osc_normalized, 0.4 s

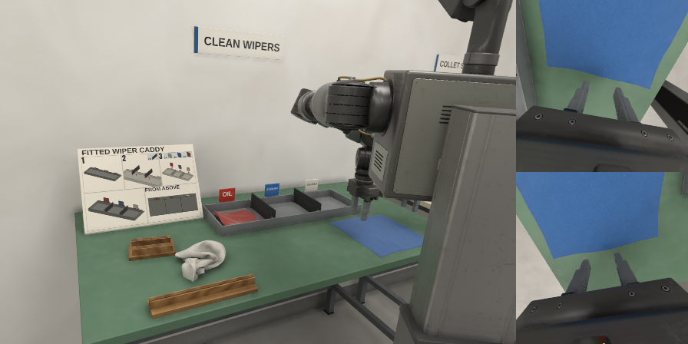R 566 -110 96, 0 0 -100, 86 52 0, 44. L 431 112 96, 0 0 -100, -85 -52 0, 44. Base. Camera -783 403 583, 96 7 -28, 9 -99 6

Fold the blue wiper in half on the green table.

[-0.045, 0.041, -0.313, 0.001, -0.002, 0.013, 0.20, -0.001, -0.044, -0.313, 0.001, 0.000, 0.015, 0.19, 0.000, 0.000, 0.000]
